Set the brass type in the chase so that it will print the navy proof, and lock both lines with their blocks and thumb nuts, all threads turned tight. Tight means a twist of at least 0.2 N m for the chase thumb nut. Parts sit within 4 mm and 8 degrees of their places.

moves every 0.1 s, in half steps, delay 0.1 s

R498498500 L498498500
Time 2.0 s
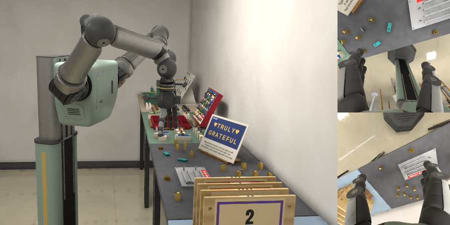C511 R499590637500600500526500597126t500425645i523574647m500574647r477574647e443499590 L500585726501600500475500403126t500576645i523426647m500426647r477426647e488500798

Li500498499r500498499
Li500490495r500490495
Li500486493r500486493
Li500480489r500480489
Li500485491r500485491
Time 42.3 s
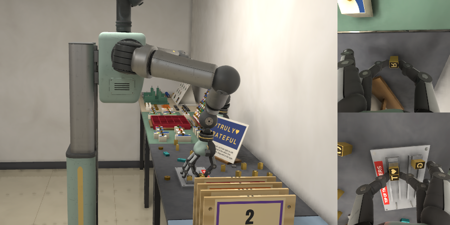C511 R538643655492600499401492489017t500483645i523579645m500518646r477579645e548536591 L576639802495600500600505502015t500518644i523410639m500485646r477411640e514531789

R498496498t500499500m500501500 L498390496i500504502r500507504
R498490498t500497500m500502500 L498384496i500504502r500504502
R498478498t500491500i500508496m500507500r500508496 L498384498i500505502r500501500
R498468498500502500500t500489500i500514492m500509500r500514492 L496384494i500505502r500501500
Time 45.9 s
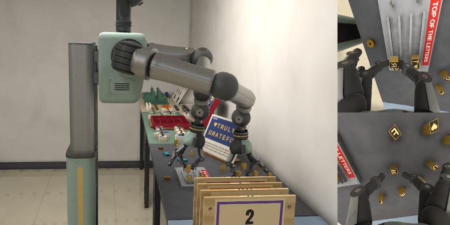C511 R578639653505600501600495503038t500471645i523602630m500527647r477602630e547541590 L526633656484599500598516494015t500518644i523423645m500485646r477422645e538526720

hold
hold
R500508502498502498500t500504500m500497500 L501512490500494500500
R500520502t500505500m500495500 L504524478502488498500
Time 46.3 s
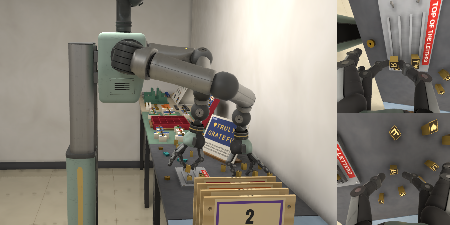C511 R578639653505600501600495503038t500471645i523602630m500527647r477602630e547541591 L526633656484599500599516494015t500518644i523423645m500485646r477422645e538526720

R498526502t500505500m500495500 L502526480502490498500
R498524502t500505500m500495500 L499520488
R498516502t500505500m500495500 L498512496
R498508502t500505500m500495500 L500506502
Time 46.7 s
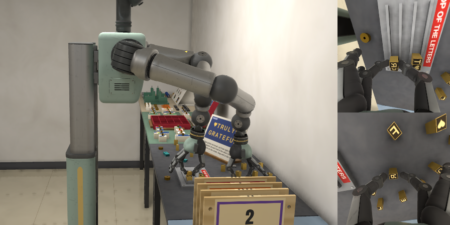C511 R579645653506600500600494503027t500477645i523602630m500521647r477602630e546544592 L526638652484599500599516500015t500518644i523423645m500485646r477422645e537530716

Rt500505500m500495500 L500504504
Rt500505500m500495500 L502504502
Rt500505500m500495500 L498506500501500492500
Rt500502499m500497499 L492506497501500484500
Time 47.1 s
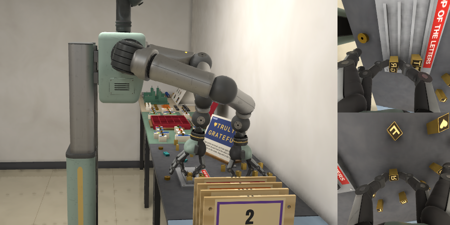C511 R578645653506600500600494503017t500481645i523602630m500517647r477602630e546545592 L527640652485599500599515500015t500518644i523423645m500485646r477422645e537531716

R498496500t500506498i500497503m500490496r500497503 L492506495501500484500
R498490502t500510496i500494505m500484493r500494505 L496504496501500490500
R498480502t500511495m500482492 L496502498500500494500
R498474502t500512495i500494505r500494505
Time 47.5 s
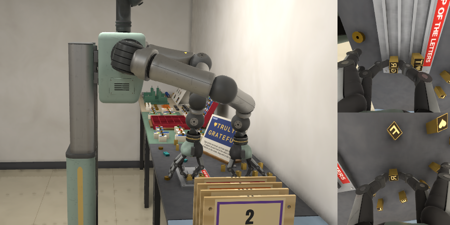C511 R578644653506600500600494503015t500482645i523598633m500515646r477598633e546544592 L526641651495600501600505500015t500518644i523423645m500485646r477422645e536531713

R498482502i500494505r500494505
R498492502i500493505m500482493r500493505
hold
hold
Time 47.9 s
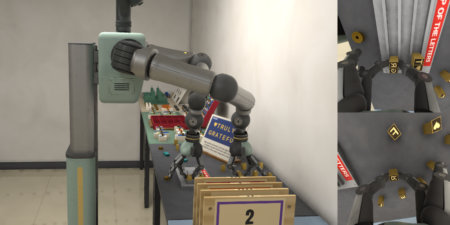C511 R578642653506600500600494503015t500483645i523591639m500515646r477591639e546543591 L526641651495600501600505500015t500518644i523423645m500485646r477422645e536531712

Ri500496502r500496503
Ri500495503r500495503 Lt500494498m500508498
Ri500495503r500497502 L498498502500498500500t500499500m500501500
Ri500495503r500500499 Lt500501500m500499500
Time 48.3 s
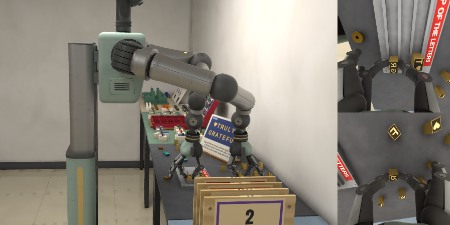C511 R578642653506600500600494503015t500483645i523585642m500515646r477586642e546543591 L526641651495600501600505500016t500518645i523423645m500484647r477422645e536531713

Rr500499500 L498500502500500500500t500501500
L498496502t500501499m500500499
Ri500499500r500495503 L498490502t500502500i500498499m500499500r500498499
L498476502t500506500i500495498m500495500r500495498
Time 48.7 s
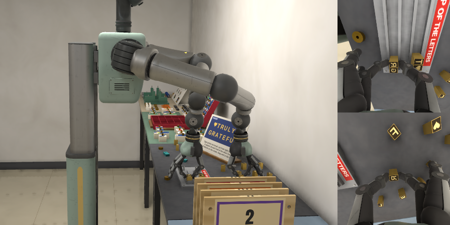C511 R578642653506600500600494503015t500483645i523582644m500515646r477584642e546543591 L526641651495600501600505500020t500520644i523422645m500483646r477422645e536531713

L498456502t500508500i500486493m500492500r500487493
Ri500498501 L503446510500504500500t500506500i500485492r500486492
L510452527500512500500i500487492r500487491
L520468550500520500500i500488491r500488492
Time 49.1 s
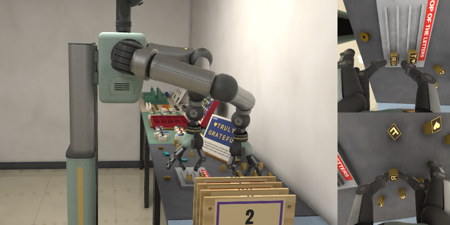C511 R578642653506600500600494503015t500483645i523581644m500515646r477581644e546543592 L527632653495600501600505498033t500526645i523409638m500476646r477410638e537526715

L533486569500528500500i500491493r500491493
L544496582500534500500i500493495r500494495
L553500586500538500500r500498498
L559500587500540500500r500498498
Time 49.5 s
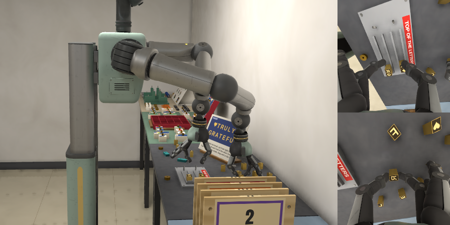C511 R578642653506600500600494503015t500483645i523580645m500515646r477581644e546543592 L535629668496600502597505476034t500527645i523398630m500475646r477402633e539520727

L564500583498540500500
L568498578500540500500i500498498
L571498574500542500500r500497498
L577498566500542500500r500495495e494476522
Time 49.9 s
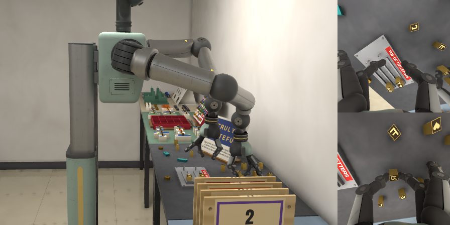C511 R578642653506600500600494503015t500483645i523579645m500515646r477581644e546543591 L552629688496600503583505444034t500527645i523399631m500475646r477402633e537513742

Re504494506 L581500562500540500500r500496496e497482510
L586500557500540500500r500497497e500502506
L582502551500538498500e501528514
L569504541500532498500e501534508
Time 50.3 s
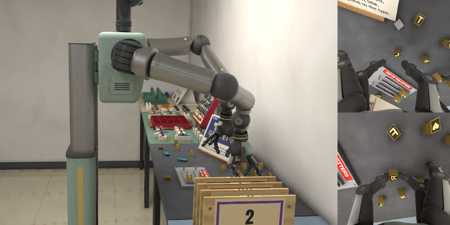C511 R578642653506600500600494503015t500483645i523579645m500515646r477581644e547542592 L571629700497600504562505422034t500527645i523399631m500475646r477398630e537513745

L552504528500522500500e502526494
L531502516500514500500e503516492
L510498505e502510498
Le502506500
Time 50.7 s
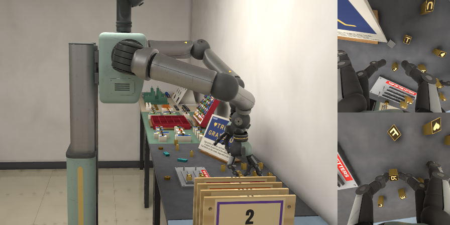C511 R578642653506600500600494503015t500483645i523579645m500515646r477581644e547542592 L579630704497600504553505415034t500527645i523399631m500475646r477398629e537516745

hold
L498500502
hold
R498492500
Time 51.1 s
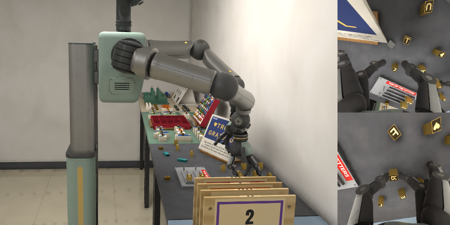C511 R578642653506600500600494503015t500483645i523579645m500515646r477581644e547542592 L579630704497600505553505415034t500527645i523399631m500475646r477398629e537517745

R498484500
R494472502500492500500
R486462503500476500500
R478460504500454498500
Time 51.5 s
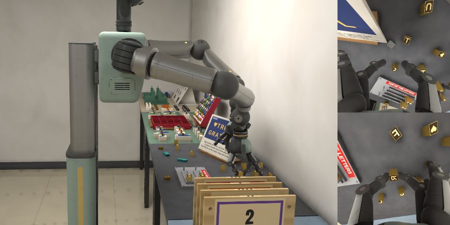C511 R578638654506600500600494507015t500483645i523579645m500515646r477581644e547540591 L579630704497600505553505415034t500527645i523399631m500475646r477398629e537517745

R467468505500432496500
R461480505500416496500
R458492505500406498500e499480484
R455498507502402498500
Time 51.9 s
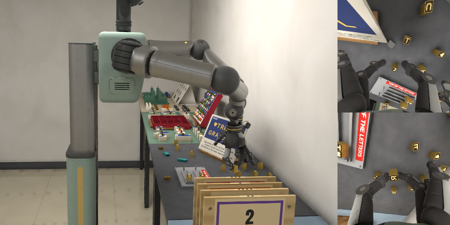C511 R569632655507600505575492566015t500483645i523579645m500515646r477581644e547535585 L579630704497600505553505415034t500527645i523399631m500475646r477398629e537517745

R455498509502400498500
R453498506502400498500
R455498509502400500500e500484494
R455498507502400500500e504482504
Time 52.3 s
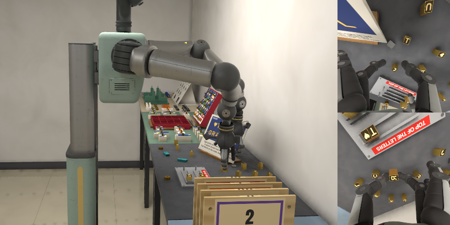C511 R560632656502599510510490599015t500483645i523579645m500515646r477581644e546532583 L579630704497600505553505415034t500527645i523399631m500475646r477398629e537517745

R455498509504400502500e505486510
R455498511504400502500e507484515
R457498509502402502500
R457498509502400502500
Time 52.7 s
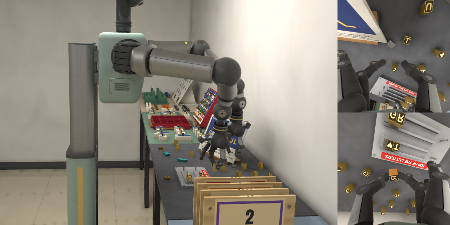C511 R550632658492599510439487578015t500483645i523579645m500515646r477581644e547528585 L579630704497600505553505415034t500527645i523399631m500475646r477398629e537517745

R455500511502400504500
R455500511502404504500e513484545
R459502509502410504500e514484551
R467504507500426502500e510486547
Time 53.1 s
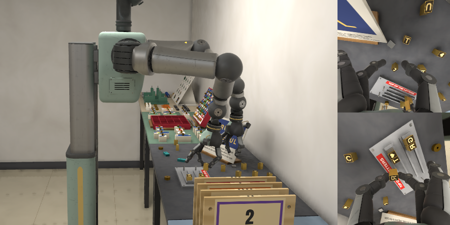C511 R541633660484599503403484518015t500483645i523579645m500515646r477581644e550525594 L579630704497600505553505415034t500527645i523399631m500475646r477398629e537517745

R473504506500444502500
R484502503500466502500
R492502499500486500500
hold
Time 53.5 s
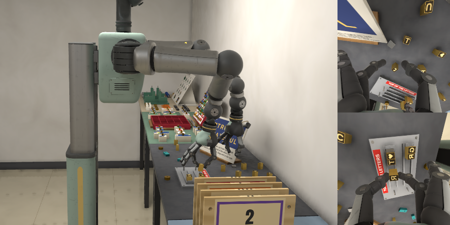C511 R537634661483598498402483490015t500483645i523579645m500515646r477581644e551524599 L579630704497600504553505415034t500527645i523399631m500475646r477398629e537517745

R498498500500500500500
hold
hold
R498512496500500502500
R499524490502500504500
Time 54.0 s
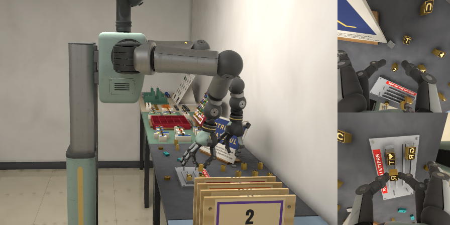C511 R537634661483598498402483489015t500483645i523579645m500515646r477581644e551524600 L579630704497600505553505415034t500527645i523399631m500475646r477398629e537517745

R499524492
R498520496
R498512500
R498506502
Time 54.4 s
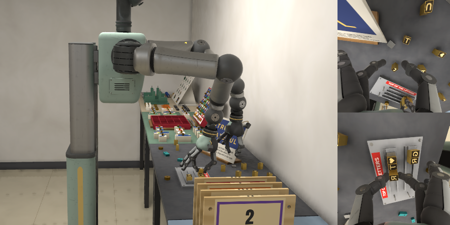C511 R537639659481598499402481489015t500483645i523579645m500515646r477581644e551527599 L579630704497600505553505415034t500527645i523399631m500475646r477398629e537517745

R500504502
R502504500500500498500
R498506498501500492500
R494506498501500484500
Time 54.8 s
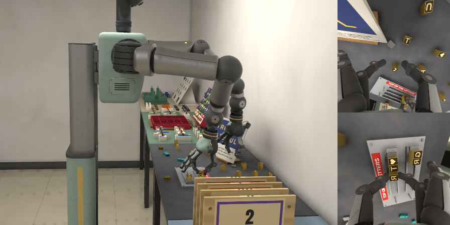C511 R538641659481598499402481489015t500483645i523579645m500515646r477581644e551528599 L579630704497600505553505415034t500527645i523399631m500475646r477398629e537517745

R492504495501500484500
R494504496501500488500
hold
R498500498
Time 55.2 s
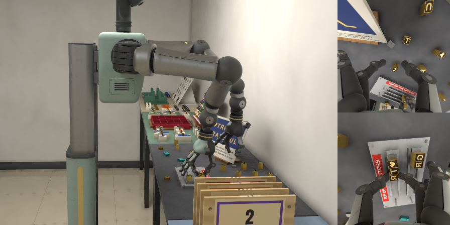C511 R537642658492600500401492489015t500483645i523579645m500515646r477581644e550529598 L579630704497600505553505415034t500527645i523399631m500475646r477398629e537517745

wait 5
R498500498
hold
hold
R498500498500498500500t500508497i500499500m500486494 L483500515t500502500m500498500
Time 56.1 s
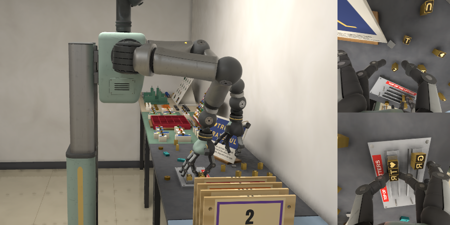C511 R537643658492600500401492489014t500483644i523579645m500515646r477581644e550529598 L579630704497600504553505415034t500527645i523399631m500475646r477398629e537517745

Rt500503499m500495498 L465500533500502500500
Rt500499500i500501500m500501500 L444502556500510500500
Ri500501500 L428506573500518500500
R498496500t500499500 L415508584500528500500e462498599
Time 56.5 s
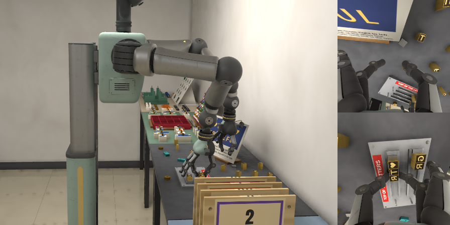C511 R537643658492600500401492488018t500482645i523580645m500517647r477581644e550529598 L568631716498600505547505412038t500528645i523399631m500473646r477398629e533514759

R498490500t500499500m500501500 L411510587500538500500e451512609
R498478500t500497500m500503500 L409514591500544500500e439530612
R502470500500502500500t500492500i500507496m500508500r500507496 L409516593500548500500e425540615
R516470499500508500500t500490500i500513492m500510500r500512493 L415516586500546500500e422534600
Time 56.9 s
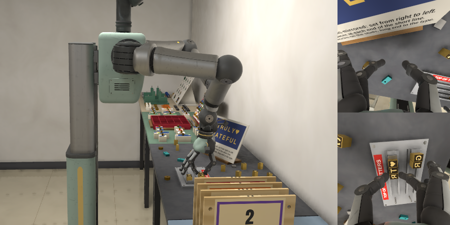C511 R537640658492600500401492488022t500480645i523580645m500519647r477581644e550528597 L551634733500600505521505402038t500529645i523399631m500473646r477398629e524517777

R536474499500514498500t500493500i500517489m500507500r500512492 L424514576500542500500e424524578
R565486495500522498500t500496500i500513491r500510493 L439512557500534502500e435522559
R587494493500530500500t500498500i500510492r500509493 L459506539500524502500e455512537
R601498492500534500500i500507495r500509493 L479504518502512500500e481506515
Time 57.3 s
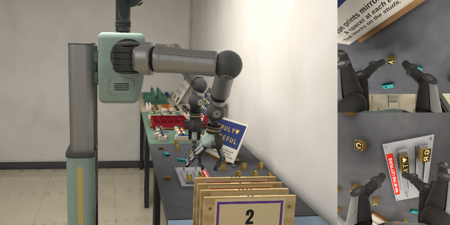C511 R548635658493600500400493501037t500472645i523597634m500527647r477594636e550524595 L536637748501600505492505400038t500529645i523399631m500473646r477398629e507524796

R611500491500536498500r500507494
R611498493500536496500
R611498493500538498500i500501499e506506531
R611498495500538498500r500503498e507508543
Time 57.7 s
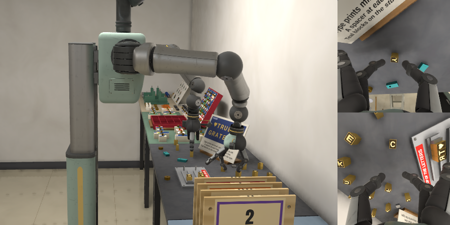C511 R572636657493600502404493529038t500471645i523602630m500527647r477601631e550525596 L535638750501600505489505401038t500529645i523399631m500473646r477398629e504524799

R609498494498538498500
R603506492498536498500r500502498 L498498500
R593512493500532496500
R573516494498524496500
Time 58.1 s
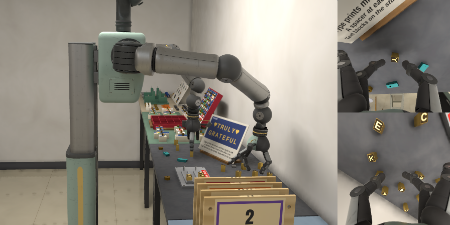C511 R599637656495600503418494556038t500471645i523602629m500527647r477603629e551530611 L535638750501600505489505401038t500529645i523399631m500473646r477398629e504524799

R548514496498516498500
R524508498500508498500
hold
hold
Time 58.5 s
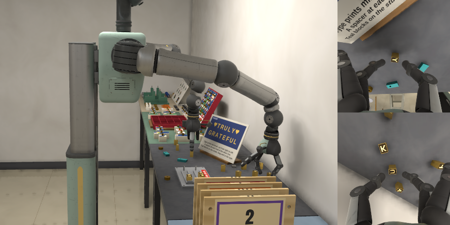C511 R606639655496600503422495562038t500471645i523602629m500527647r477603629e551533619 L535638750501600505489505401038t500529645i523399631m500473646r477398629e504524799

hold
hold
hold
L500500500
R496496498
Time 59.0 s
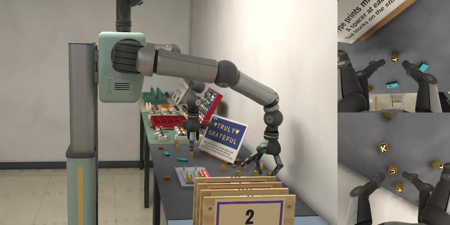C511 R606639655496600503422495562038t500471645i523602629m500527647r477603629e551533619 L535638750501600505489505401038t500529645i523399631m500473646r477398629e504524799

hold
hold
hold
R496510494500504500500t500503500m500496500
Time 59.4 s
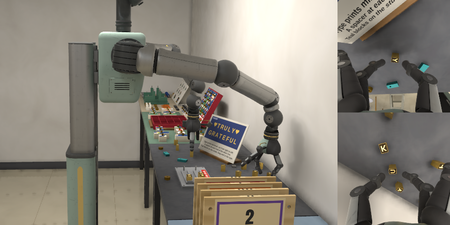C511 R606639655496600503422495562038t500471645i523602629m500527647r477603629e551533618 L535638750501600505489505401038t500529645i523399631m500473646r477398629e504524799

R496520494500506500500t500505500m500494500
R496524496500504500500
R496522496t500505500m500494500
R496516498t500505500m500494500
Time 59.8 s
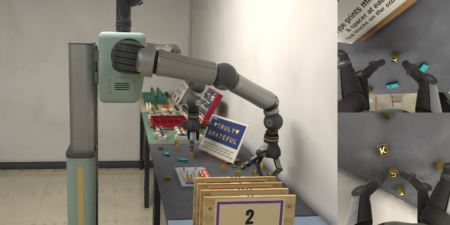C511 R606644655496600503424495564029t500475645i523602629m500522647r477603629e550536620 L535638750501600505489505401038t500529645i523399631m500473646r477398629e504524799

R496508498t500505500m500494500
Rt500505500m500494500
R496500496t500505500m500494500
Rt500505500m500497499
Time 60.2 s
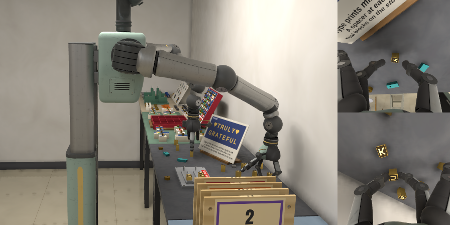C511 R606645655496600503424495564017t500480645i523602629m500515647r477603629e550538621 L535638750501600505489505401038t500529645i523399631m500473646r477398629e504524799

R492496497t500503499i500499501m500493497r500499501
R476484500502494500500t500507497i500495504m500486494r500494505
R456464505502486502500t500511495i500494505m500481491
R431440507502478502500i500494505m500482492r500494505
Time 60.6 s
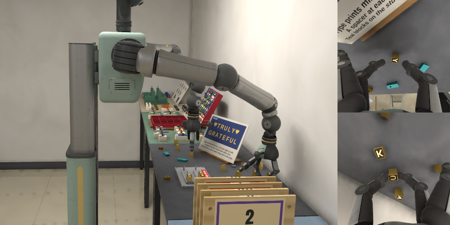C511 R601642655495600503421494561015t500481645i523599632m500514646r477599632e551534614 L535638750501600505489505401038t500529645i523399631m500473646r477398629e504524799

R409428509504470504500t500512496i500494505r500494505
R395434512504464506500i500493505r500494505
R386454515502462506500i500493505r500493505
R382476515502462506500i500493504r500494504
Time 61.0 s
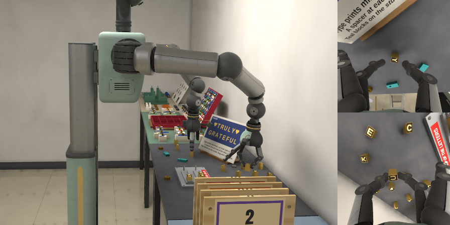C511 R580629658492600503408491539015t500482645i523591638m500514646r477592638e551524599 L535638750501600505489505401038t500529645i523399631m500473646r477398629e504524799

R384492515502462506500i500493504
R382500515501460508500i500493504r500496502
R386502515501462508500i500493504r500496502e503498508
R393510514501464508500i500494503r500496502
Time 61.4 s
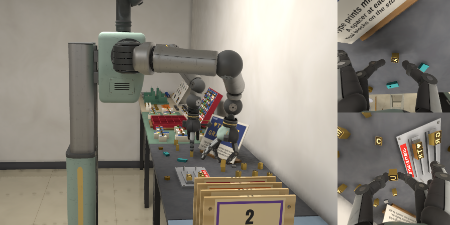C511 R557629661487599502402487514015t500482645i523584642m500514646r477587641e550524596 L535638750501600505489505401038t500529645i523399631m500473646r477398629e504524799

R403516513500468506500r500495502 L498498500
R423522510500474504500
R445522506500482504500i500498501r500495502
R472512502
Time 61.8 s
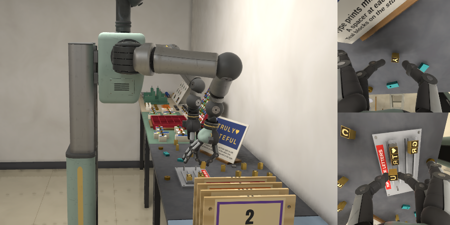C511 R539633664483599498402483492015t500482645i523579644m500514646r477581643e551526600 L535638750501600505489505401038t500529645i523399631m500473646r477398629e504524799

hold
hold
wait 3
R500498498
R500498498500498500500
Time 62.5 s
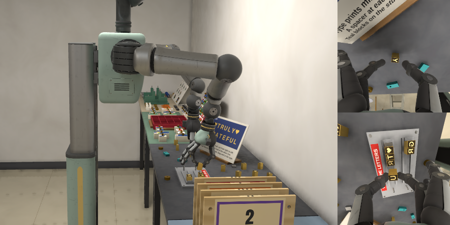C511 R537634664483598498402482490015t500482645i523578645m500514646r477579644e551527601 L535638750501600505489505401038t500529645i523399631m500473646r477398629e504524799

hold
hold
R498514496500502496500
R496526494500502494500
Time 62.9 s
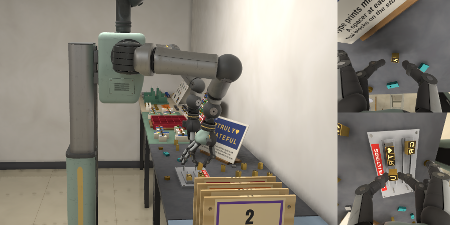C511 R537634664482598498402482490015t500482645i523578645m500514646r477579644e551527601 L535638750501600505489505401038t500529645i523399631m500473646r477398629e504524799

R496526494
R498520496
R498514498
R500506498
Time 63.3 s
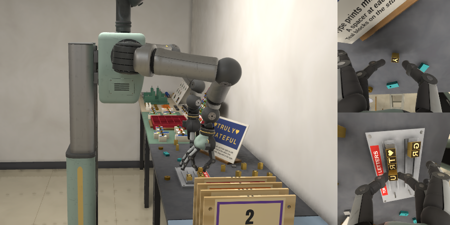C511 R537640663485599498402485490015t500482645i523578645m500514646r477579644e551531602 L535638750501600505489505401038t500529645i523399631m500473646r477398629e504524799

R502502498
R502504498500500498500
R498506498503500490500
R492508495503500484500
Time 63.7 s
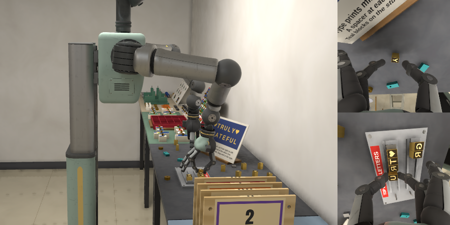C511 R537641663486599498401486490015t500482645i523578645m500514646r477579644e551532601 L535638750501600505489505401038t500529645i523399631m500473646r477398629e504524799

R492506493501500484500
R495504492501500488500
hold
hold
